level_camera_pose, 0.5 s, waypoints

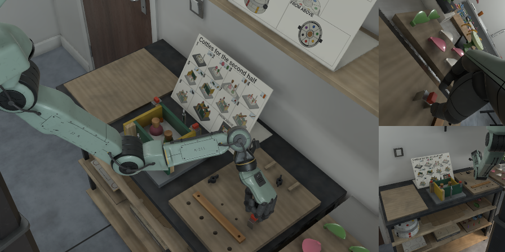R 212 1340 880, -17 97 -20, 70 -3 -71, 17, tips 19 31 148, 20 81 150, 8 52 89, -13 49 80. Camera 1434, 0 73 69, 100 0 0
R553835470483597480570497429017t500500500i500500500m500500500r500500500

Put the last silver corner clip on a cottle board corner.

R553839470484597480571497430017
